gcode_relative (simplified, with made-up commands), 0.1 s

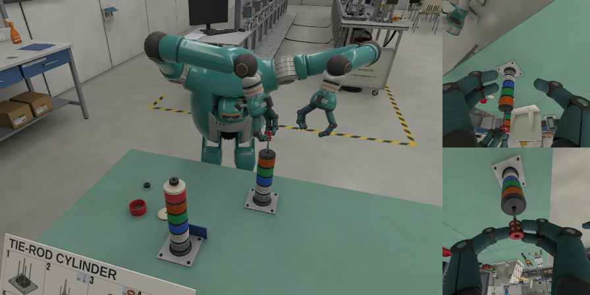R 517 110 273, 14 36 -92, -86 51 7, 14, tips 0 -17 129, 12 14 131, -12 14 131. L 415 278 236, 22 -26 -94, 76 64 0, 55, tips 0 36 134, 12 -36 135, -12 -35 135. Base. Camera 1316 -42 746, -84 0 -54, 0 100 1

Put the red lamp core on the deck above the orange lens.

T1 G91 G1 X-0.5 Y-0.2 Z-8.0 A0.0 B0.0 C0.0 S0.1
